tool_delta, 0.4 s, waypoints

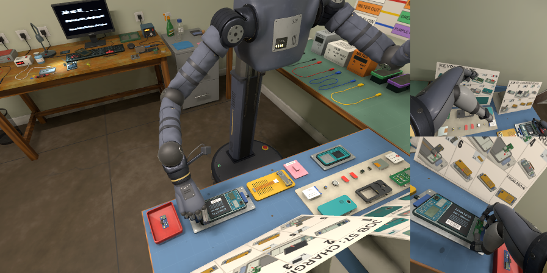R -44 654 332, 14 99 0, 38 -5 -93, 19, tips 17 23 106, 17 71 108, 7 44 66, -10 42 59, -21 41 53. L 565 282 453, -74 55 -38, -49 -5 87, 96, tips 15 12 123, 21 -106 124, 4 -106 125, -13 -107 122, -28 -104 102. Base. Camera 680, -4 69 72, 100 5 0

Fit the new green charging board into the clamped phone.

R500499501500500500485t500503499i501495498m500500501r500500501l500500501 L500500500 B500500500
